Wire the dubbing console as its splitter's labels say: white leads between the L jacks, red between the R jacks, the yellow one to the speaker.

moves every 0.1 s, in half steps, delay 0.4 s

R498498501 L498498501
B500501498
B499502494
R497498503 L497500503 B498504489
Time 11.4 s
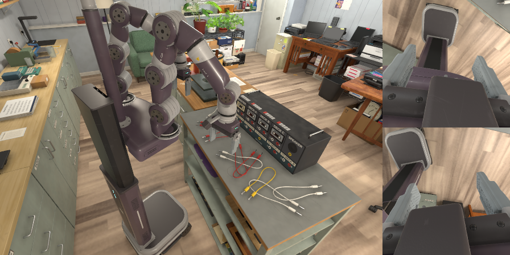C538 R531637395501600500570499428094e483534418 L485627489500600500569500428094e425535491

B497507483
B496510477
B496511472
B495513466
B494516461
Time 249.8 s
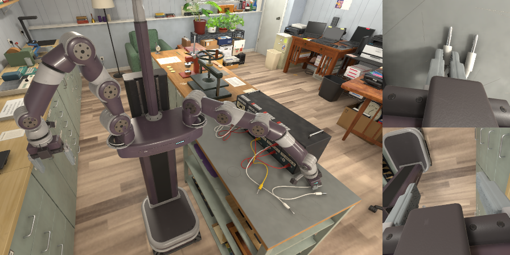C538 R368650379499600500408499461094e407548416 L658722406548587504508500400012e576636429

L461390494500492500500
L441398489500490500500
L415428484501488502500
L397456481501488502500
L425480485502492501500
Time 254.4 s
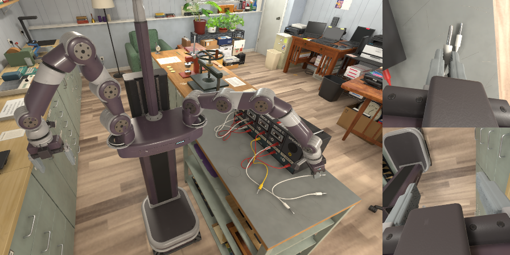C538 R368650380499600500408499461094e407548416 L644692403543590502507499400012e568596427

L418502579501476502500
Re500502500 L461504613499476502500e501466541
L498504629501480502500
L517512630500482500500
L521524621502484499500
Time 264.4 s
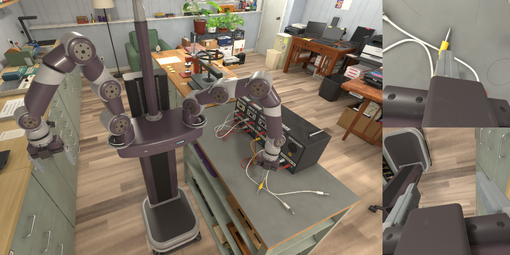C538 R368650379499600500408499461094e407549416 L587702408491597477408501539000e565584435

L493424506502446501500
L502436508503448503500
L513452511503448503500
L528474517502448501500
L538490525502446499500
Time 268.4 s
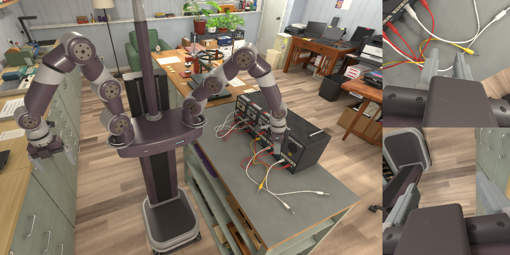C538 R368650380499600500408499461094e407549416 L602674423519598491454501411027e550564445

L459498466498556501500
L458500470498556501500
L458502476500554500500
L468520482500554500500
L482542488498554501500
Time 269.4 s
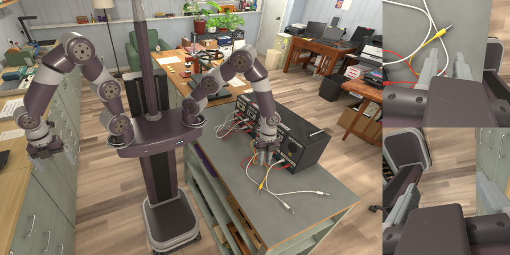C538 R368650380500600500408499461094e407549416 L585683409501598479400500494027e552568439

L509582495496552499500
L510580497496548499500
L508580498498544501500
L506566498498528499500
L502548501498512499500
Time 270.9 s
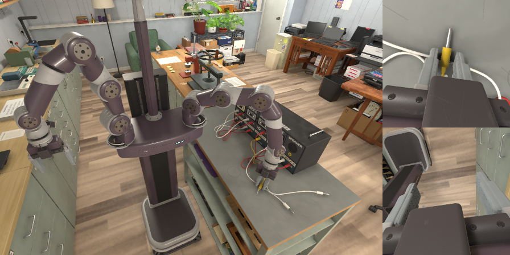C538 R368650380499600500408499461094e407549416 L589722407483596479421500562013e572603432

L501456502499496498500
L501432504502482499500
L504418505502464499500
L504416507502452499500
L505418509504448501500
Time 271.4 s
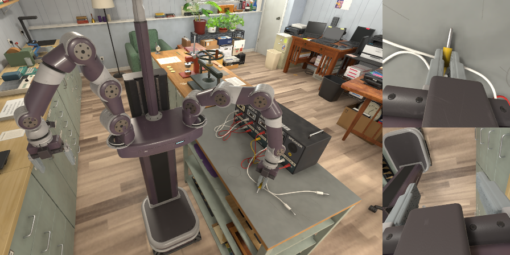C538 R368650379499600500408499461094e407549416 L589718407485597479420501561013e571599432

L504422507504448501500
L506422507502448501500
L507424509502448501500
L507424509504446501500
L509432510504448501500
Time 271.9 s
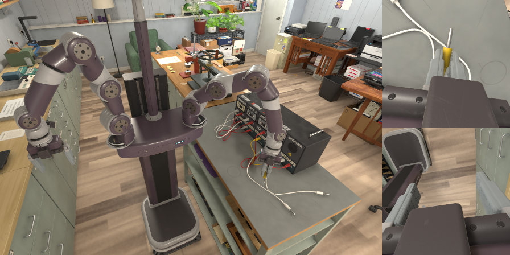C538 R368650380499600500408499461094e407549416 L590696409495597477402501522013e562580437

L512440513502448501500
L520458521502446501500
L528478527502448501500
L531492531500448500500
L534498532500446500500
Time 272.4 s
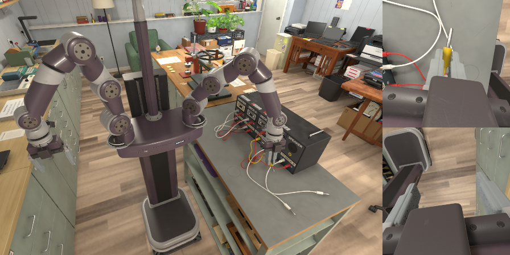C538 R368650380499600500408499461094e407549416 L593677411506598479404500473013e551566441

L534500532502446499500
L534498532502448499500
L534498532500448500500
L534500534500446500500
L534500534502446499500
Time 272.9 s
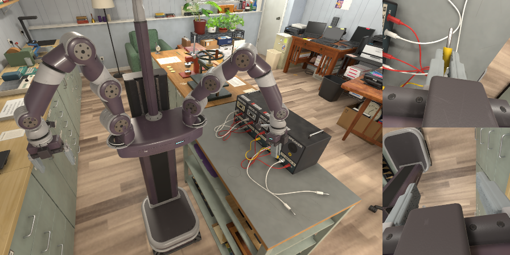C538 R368650380499600500408499461094e407549416 L601675419514598485429500430013e551565444

L534500532501446498500
L528512527500446494500
L523528525500448492500
L518544522501450487500
L517554516502450483500
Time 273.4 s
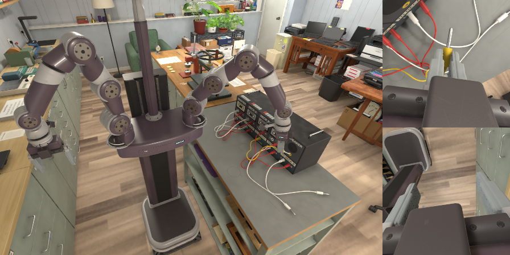C538 R368650380499600500408499461094e407549416 L611675428520598494471500404013e554567446

L511560511503450481500
L511562509502452479500
L508554508503458481500
L505542505504468484500
L503524503504480491500
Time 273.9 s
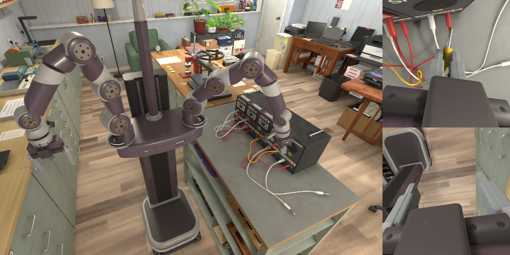C538 R368650380499600500408499461094e407549416 L616687433531595507518501402013e561576442

hold
hold
L501498502
L512498505
L524498510
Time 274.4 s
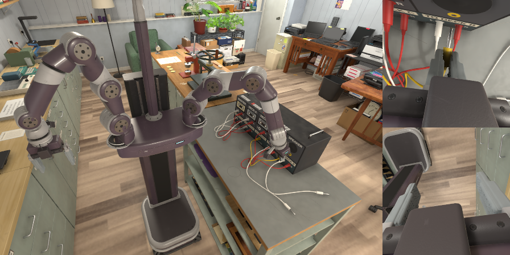C538 R368650379499600500408499461094e407549416 L618697434538591518542500409013e562586438

L524498512
L519498509
L510498506
L502498501499498498500
hold
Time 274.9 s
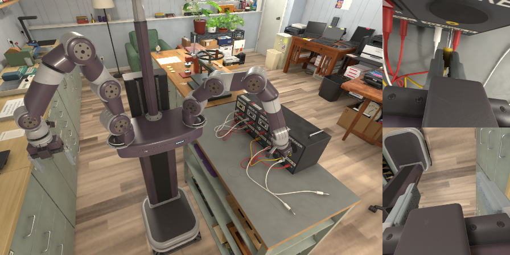C538 R368650380499600500408499461094e407549416 L622697435538591518542500409013e564587439

L498496501
L499496502
L508496506
L517496510
L525498514
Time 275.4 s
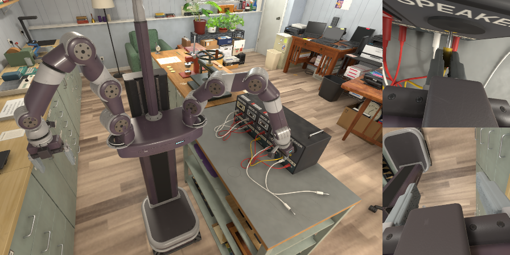C538 R368650380499600500408499461094e407549416 L623697436538591518543500410013e565587439

L527498515
L529498515
L534498518
L529498515501500498500
hold
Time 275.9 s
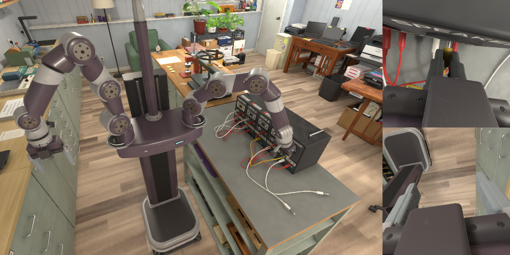C538 R367650379500600500408499461094e407549416 L627697438537591517542500409013e567588441

hold
L515498508
L505498503
L493498498
L491498498
hold
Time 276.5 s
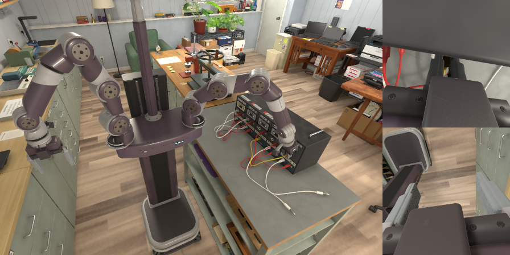C538 R367651379500600500408500461094e407549416 L629697439537591517542500409013e569589442

hold
L492496500500498500514
hold
L496496499500500500500
hold
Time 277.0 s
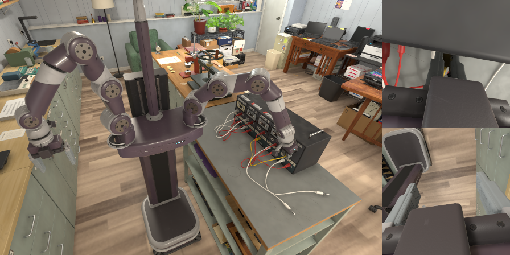C538 R368650380499600500408499460094e408549416 L629697439538591517542500409013e568589441

L498496501
L490472494500502500500
L480444487500506500503
L477414475501522502500
L479398462499536504500
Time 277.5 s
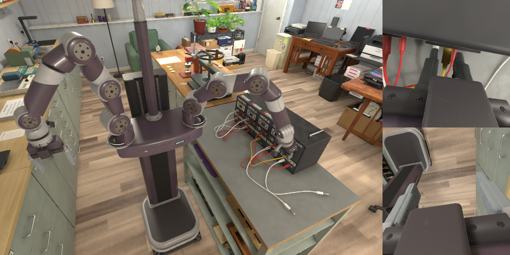C538 R368650380499600500408499461094e407549416 L628697438538591518542500409027e567588441

L479418439499548504500
L476454422500556506500
L475482409500558506500
L475496403500556506500
L473500402500556506500
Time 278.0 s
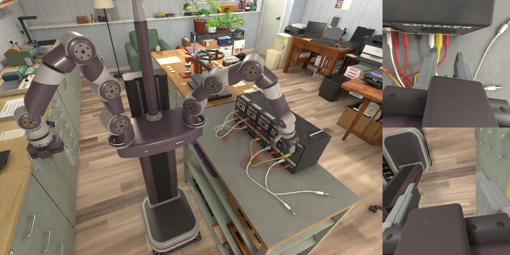C538 R368650380499600500408499461094e407549416 L623677429540591508519500402030e557572442

L473500402500558506500
L473502402500560506500
L472510406500558506500
L479544423499556504500
L484584442501556504500
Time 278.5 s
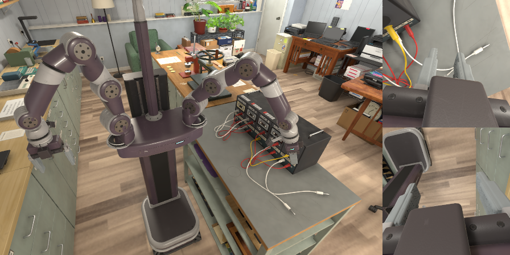C538 R368650379499600500408499461094e407549416 L617674404535593489467501405030e554571435

L489610460501554504500
L493620473501548502500
L496604485500538500500
L495576491498528501500
L495542495498516501500
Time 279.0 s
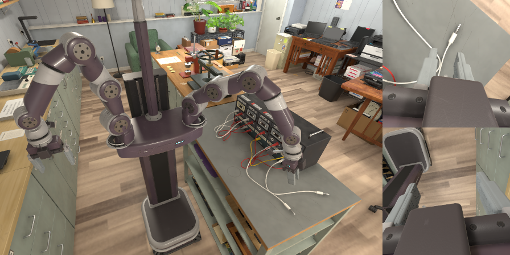C538 R368650379499600500408499461094e407549416 L612690386521595477425500434030e560585426

hold
hold
hold
L504520491491502496500
L506544484483502492500
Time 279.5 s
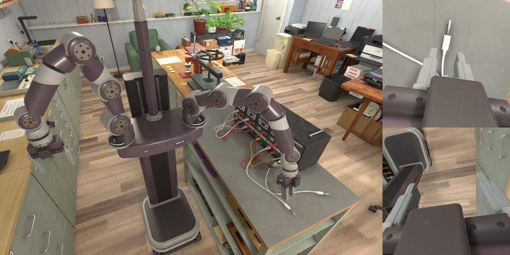C538 R368650379499600500408499461094e407549416 L611708383515595473413500451030e566598423

L507558488485502490500
L506558492489502491500
L503544495493500496500
L502524499
L501510502
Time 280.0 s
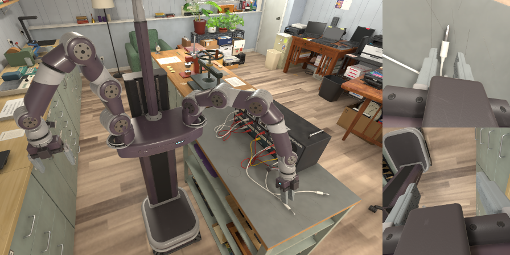C538 R368650379499600500408499461094e407549416 L612716381519592465412500452030e567606423

hold
hold
hold
L500502500500500500471
hold
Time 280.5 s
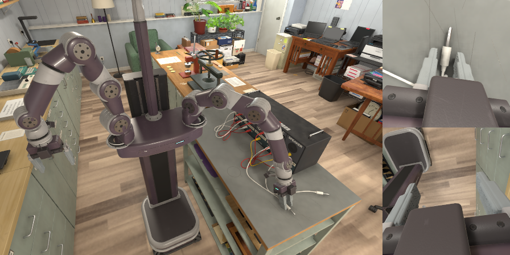C538 R368650380499600500408499461094e407549416 L613722380520591463412500453030e568613423

hold
L498502501
L496488501
L496462501501498502500
L493434504505494505500
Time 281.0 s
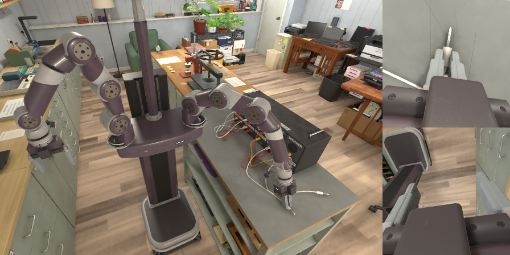C538 R368650380499600500408499460094e407549416 L613722380520591463412500452013e567613423

L484416509513486509500
L475410513518478512500
L467404524520470513500
L466400543523460514500
L466424574518452514500
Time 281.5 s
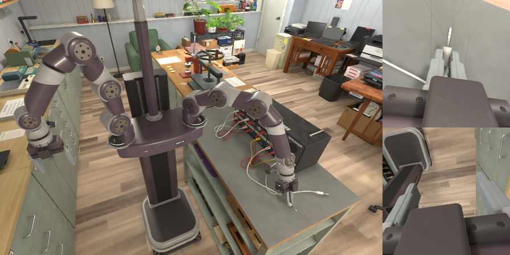C538 R368650379499600500408499461094e407549416 L611710380519593467415499448013e566600422

L469458604510446508500
L471486622503444503500
L479496628502446501500
L484498631502446501500
L484500631502444501500
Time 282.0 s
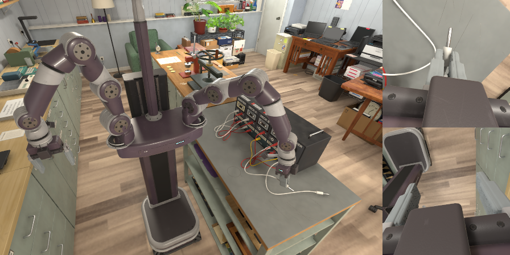C538 R368650379499600500408499460094e407549416 L603690395518598487440500420013e557579427

L488500630502444501500
L493498633502444499500
L499498633501444498500
L504502628503446495500
Re500498500 L511508601506456490500e494514545
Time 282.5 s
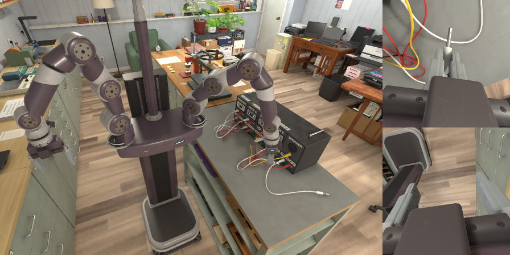C538 R368650379499600500408499461094e407549416 L598690428521598497486499401013e556572442

Re500496500 L518516574508466483500e477532529
Re500496500 L522520556508472477500e460548519
Re500498500 L519522545510476475500e449558512
Re500498500 L518522534510480476500e448562506
L514514519506488484500
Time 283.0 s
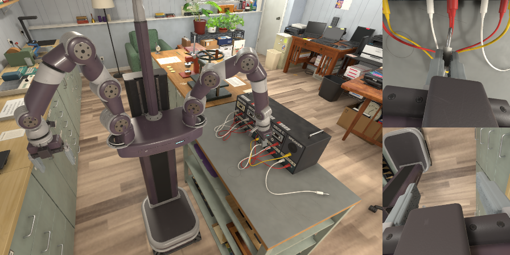C538 R368650380499600499408499461094e407548416 L600692457526596508529500404013e555574456

hold
hold
L500500500502500499500
hold
hold
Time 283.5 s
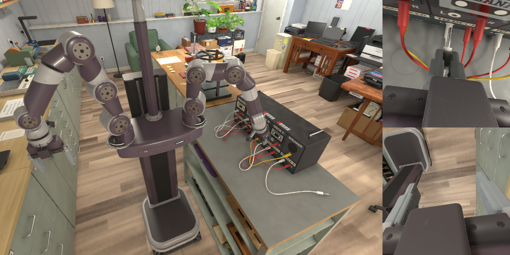C538 R368650380499600500408499461094e407548416 L604697464539591518542500409013e545586458

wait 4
L499500498
hold
hold
L512496507
L526494511499502498500
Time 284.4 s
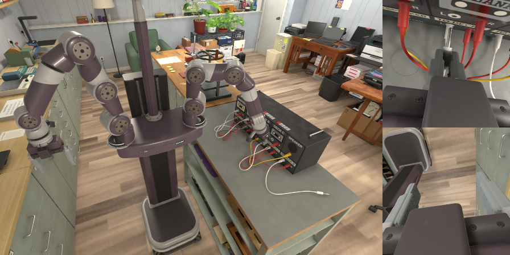C538 R368650380499600500408499461094e407548416 L604697464539590518542500409013e545586458

L526498511
L522498511
hold
hold
hold
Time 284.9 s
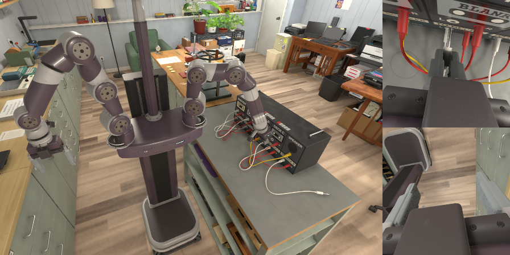C538 R368650380499600500408499461094e407548416 L608697466540590518541500409013e548586459

L500498500502500499500
hold
L505498503
L515498508
L522498513
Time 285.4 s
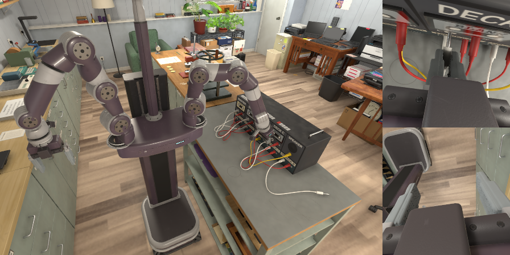C538 R368650380499600500408499461094e407548416 L610697467540590518541500409013e549587459

L527498513
L529498515
L533498516
L531498514
L524498512
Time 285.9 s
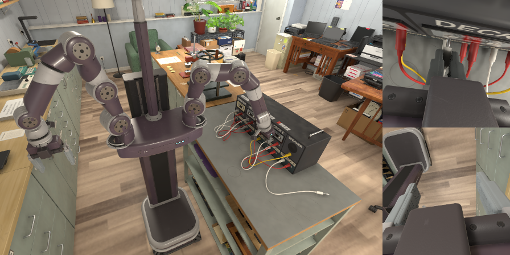C538 R368650379500600500408499461094e407548416 L613697468540590518541500409013e552587460

hold
hold
L517498508
L502498501
L496498499
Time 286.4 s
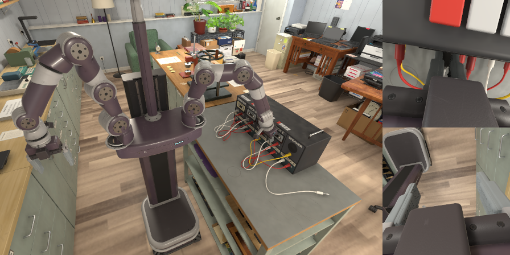C538 R367651379500600500408500461094e407548416 L615697469539591517541500409013e556587461

L496498499
hold
hold
hold
L496498499500500500514
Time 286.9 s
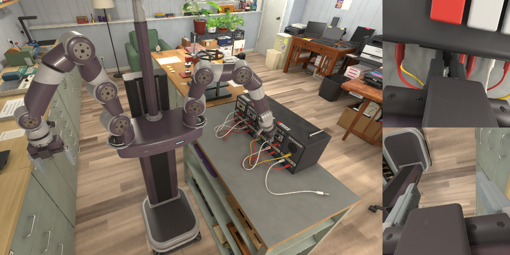C538 R368650380499600500408499460094e407548416 L615697469540590518541500409013e553587460

hold
hold
L500498500
L495488497
L487466489
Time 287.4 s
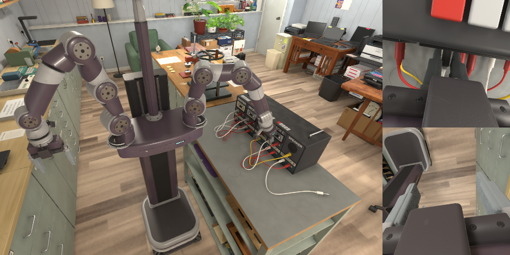C538 R368650380499600500408499460094e407548416 L614697469540590518541500409027e553587460

L487456460500506500503
L497464422500516500500
L512474395500522500500
L526482385499524502500
Re500500500 L537486386499524502500e535488447
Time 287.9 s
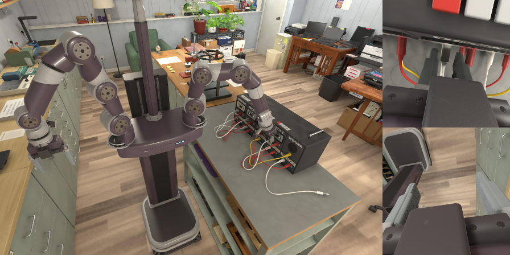C538 R368650380499600500408499461094e407548416 L613692467540590518541500409027e550582458

L546486390499526502500
L553484392499526502500
L560484396498526501500
L569484404498526501500
L576484408498526501500
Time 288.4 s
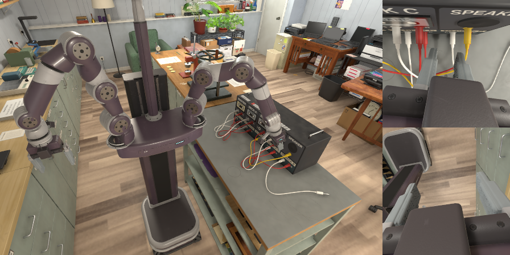C538 R368650379499600500408499460094e407548416 L619686439542590510521501402030e556578445

L582484415498526501500
L586484422498526501500
L581486434498524499500
L563488449498518499500
L539490468498512499500
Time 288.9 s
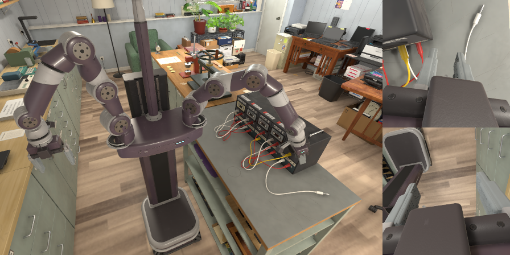C538 R368650379499600500408499461094e407548416 L637682413542591500498501400030e565587434

L517494487
L504496499499502498500
hold
hold
R498502501 L499504502
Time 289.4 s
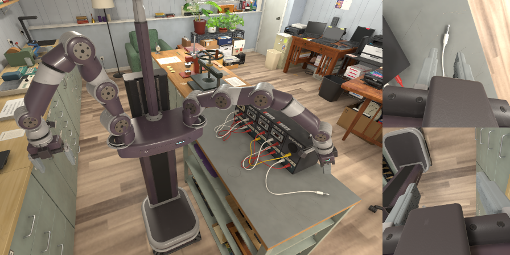C538 R368650379499600500408499461094e407548416 L654680399541591493482500402030e572601431

R498514501e500514500 L499512502e501512502
R499528502e501530502 L497526503e500528500
R499540502e500540500 L496540501e500540500
R498550501e495542495 L498548501e502546499
R498552501e495544495 L498548501e502548499
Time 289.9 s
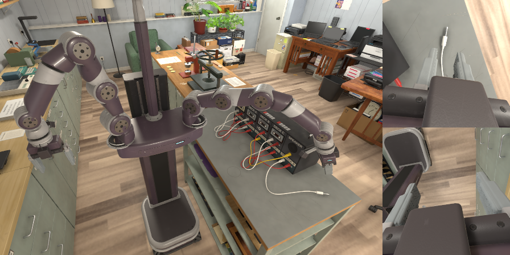C538 R368651379499600500408499461094e407549416 L654680399542591492482500402030e572602431

R498544501e500542500 L498542501e500544500
R497536503e502540501 L499534502e500538500
R497536503e501540502 L499536502e500538500
R499540502e500540500 L499538502e500540500
R498540501e500540500 L498538501e500542500
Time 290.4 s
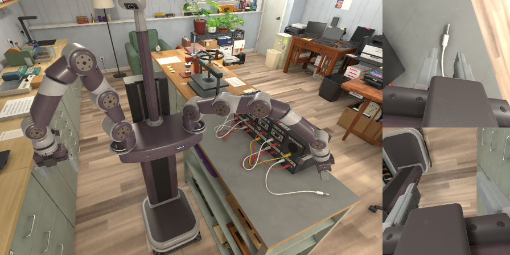C538 R368663379499600500408499461094e406560415 L654693399542591492482500402030e572614430

R498540501e500540500 L500536500e500540500
R498540501e500540500 L498536501e500540500
R498532501e505538505 L499530502e498536501
R499518502e508532508 L499516502e498524501
Le500510500
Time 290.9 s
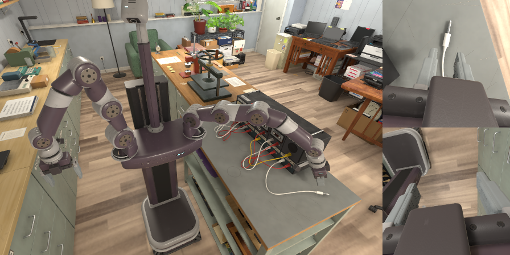C538 R368674379499600500408499461094e406571415 L654703399542591492482500402030e572625430

hold
hold
R496502501
hold
L498496501
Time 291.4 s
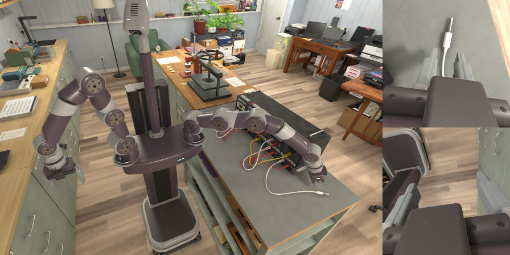C538 R368679379499600500408499461094e407578416 L654709399542591492482500402030e572630431

L498490501
L496490501
L497494503
hold
hold
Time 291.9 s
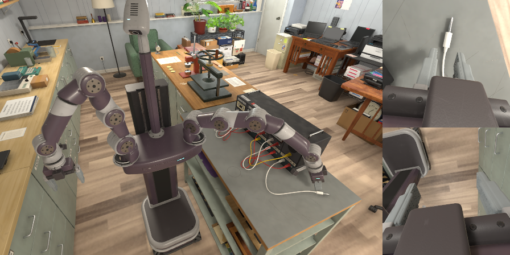C538 R368680379499600500408499461094e407578416 L654709399542591492482500402030e572630431

L498498501
hold
hold
hold
L496496501
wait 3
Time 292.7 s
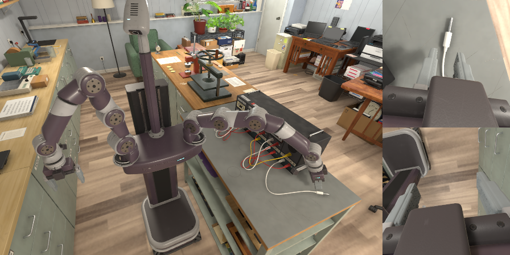C538 R368680379499600500408499461094e407578416 L654708399542591492482500402030e572629431

L514518498500502500500
L528540496500504500500
L532556495500506500500
L526560495
L512544499498502499500
L504524501
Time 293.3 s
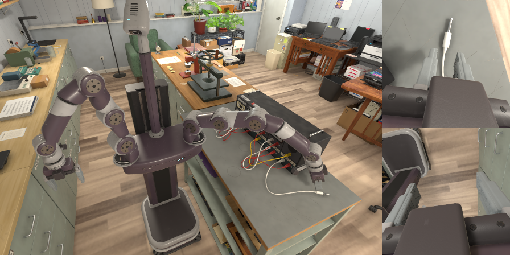C538 R368680379499600500408499461094e407578416 L656711398541591492481500402030e574636430

L500508500
hold
hold
hold
L498500501500500500470
